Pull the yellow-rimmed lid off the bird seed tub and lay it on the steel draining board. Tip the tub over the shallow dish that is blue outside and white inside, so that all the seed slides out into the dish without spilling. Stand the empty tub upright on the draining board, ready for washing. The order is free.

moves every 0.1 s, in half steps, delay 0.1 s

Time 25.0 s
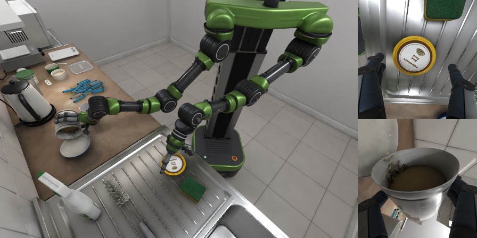C547 R369659386405530496473411464093t500445645i512556646m488555647e488653425 L500663342493599493437490423126t500575645i512426646m488426646e586621408

R506496492520500510500t500518500m500485500 L538414446496488505500
R506494492521500509500i500485501 L541416445496488505500
R509492492523500510500i500486501m500486501 L542418447498490506500
R509490492523500510500t500516501i500487501m500487501 L543418445498490506500
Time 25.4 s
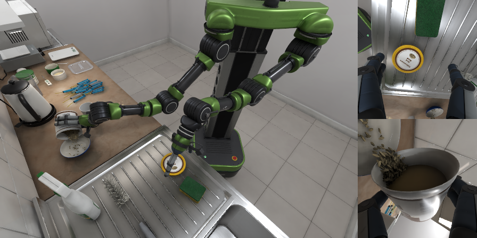C547 R370659384403525499478414454093t500445645i512555646m488555646e490653423 L506650333492599490443487419126t500575645i512426646m488426646e588616403

R509492492521500509500t500515501i500488501m500488501 L544418448495488506500
R507492491520500510500t500514501 L542424454496490505500
R507492491521500512500 L534440463496492505500
R509494489524500511500t500516501i500487501m500487501 L525456474498494503500
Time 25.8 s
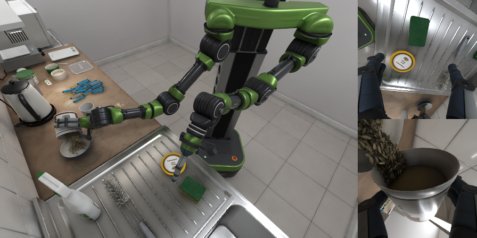C547 R371658382402520502483419443093t500445645i512556646m488555646e491653421 L512637324489599488448484416126t500575645i512426646m488426646e590611399

R510494487524500511500
R511494483526500513500t500517500i500486500m500486500
R511494483527500514500
R511494483527500514500t500518500i500485501
